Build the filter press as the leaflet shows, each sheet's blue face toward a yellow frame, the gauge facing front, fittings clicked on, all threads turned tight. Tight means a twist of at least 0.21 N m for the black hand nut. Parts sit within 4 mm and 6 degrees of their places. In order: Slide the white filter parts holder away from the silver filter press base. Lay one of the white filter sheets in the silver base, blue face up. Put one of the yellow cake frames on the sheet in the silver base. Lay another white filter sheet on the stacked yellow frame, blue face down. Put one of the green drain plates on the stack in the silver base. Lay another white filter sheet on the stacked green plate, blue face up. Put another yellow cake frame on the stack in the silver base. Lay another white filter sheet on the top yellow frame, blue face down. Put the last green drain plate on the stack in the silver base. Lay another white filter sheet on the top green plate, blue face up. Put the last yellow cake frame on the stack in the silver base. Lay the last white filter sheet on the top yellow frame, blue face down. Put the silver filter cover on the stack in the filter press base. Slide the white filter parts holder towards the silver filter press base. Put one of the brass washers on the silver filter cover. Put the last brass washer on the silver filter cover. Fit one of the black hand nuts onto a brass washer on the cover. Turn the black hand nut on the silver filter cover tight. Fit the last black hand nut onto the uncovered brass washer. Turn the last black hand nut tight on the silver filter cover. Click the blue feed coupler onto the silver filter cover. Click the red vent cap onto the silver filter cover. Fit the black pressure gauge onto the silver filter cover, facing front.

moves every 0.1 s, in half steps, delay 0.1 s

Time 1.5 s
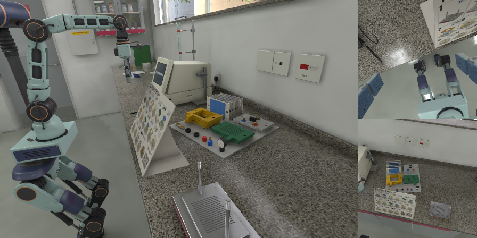C524 R431555516500600500519500402138e349488486

hold
R500496500
R500486500e500486500
R500472500e500470500
R500460500e500460500
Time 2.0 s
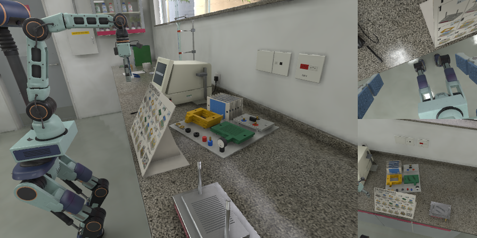C524 R431552516500600500519500402138e349487486

R500450500e500458500
R500448500e500458500
R500456500e500460500
R500462500e500462500
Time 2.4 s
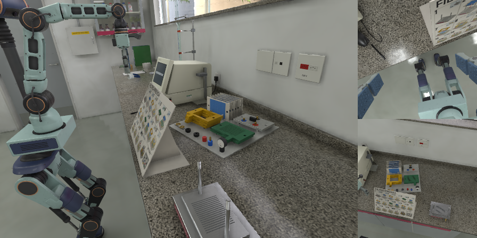C524 R431541516501600500519500402138e349476486

R500464500e500460500
R500460500e500460500
R500460500e500460500
R500464500e500462500
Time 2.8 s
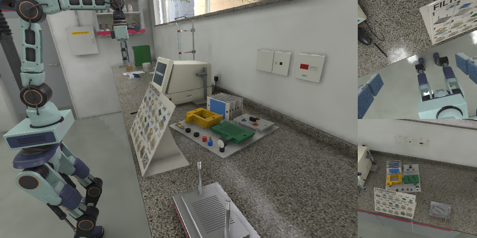C524 R432532516500600500519500402138e349467486

R500462500e500460500
R500462500e500460500
R500462500e500460500
R500470500e500460500
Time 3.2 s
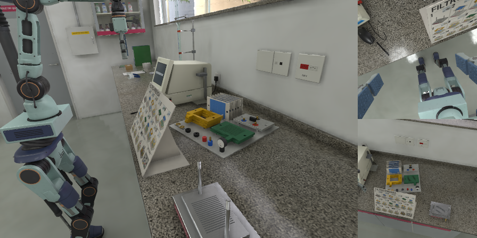C524 R432523516500600500519500402138e349458486

R500484500e500470500
hold
hold
R500498500
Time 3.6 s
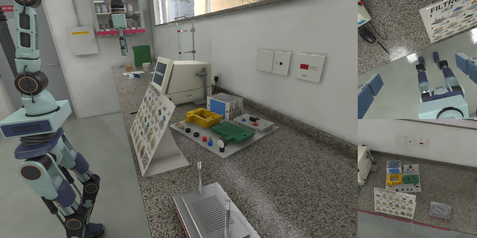C524 R432522516500600500519500402138e349454486

hold
hold
B501499500
B503496501
B506491503
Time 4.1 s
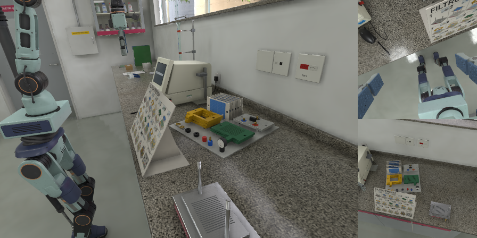C524 R432521516500600500519500402138e350455485

B510485505
B514480507
B517476508
B519472509
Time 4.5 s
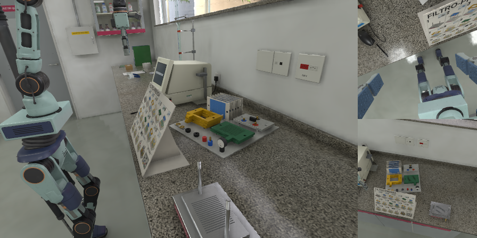C524 R436521512501600500521500402138e354455481

B522469510
B523467510
B525465511
B525465511
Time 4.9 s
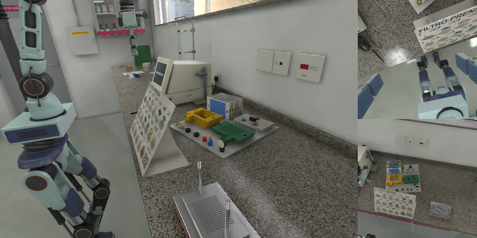C524 R447521504501600500524500403138e366455471

B525465512
B524465512
B523466511
B522468510
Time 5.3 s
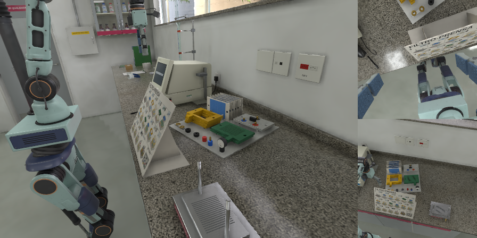C524 R462521495500600500528500404138e384455457

B520472509
B517476508
B514480506
B511484505
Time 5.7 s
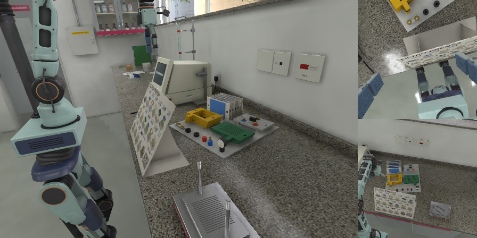C524 R471521489500600500530500405138e392455450

B507489503
B504494502
hold
hold
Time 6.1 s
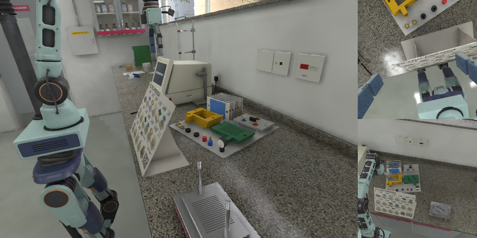C524 R475521486500600500531500405138e397455447

hold
hold
hold
R518526499500496500500
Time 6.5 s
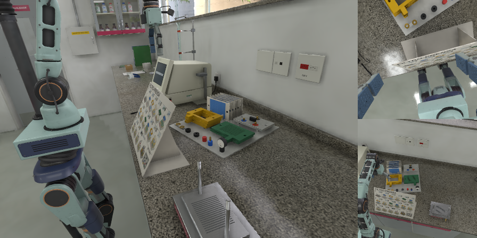C524 R475521487500600500531500405138e397455447

R537554497500494502500
R555578496502492502500
R563592495502490502460
R564598493500488500460
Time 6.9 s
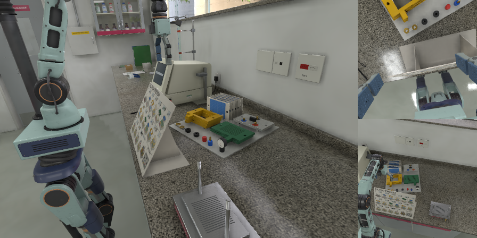C524 R484534486499600501536501407138e404457449

R566598493500488500460
R568600494502490500460
R568598494502490498460
R566600493500490498460
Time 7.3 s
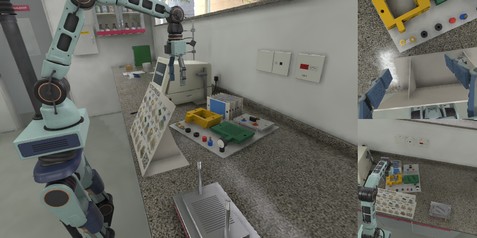C524 R499556485497600501544502410101e419464453

R565598495500490498460
R565602495501490496460
R564600493501490496460
R555600494501490496472
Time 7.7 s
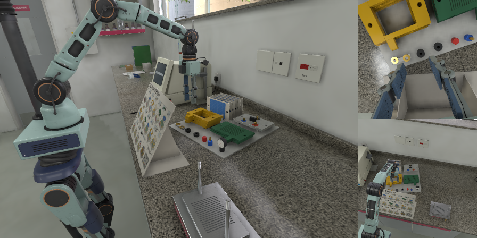C524 R513578483498600500551501414043e435476456

R549600497501492496500
R535586499501492496500
R520568499498494498500
R508534499498496498500
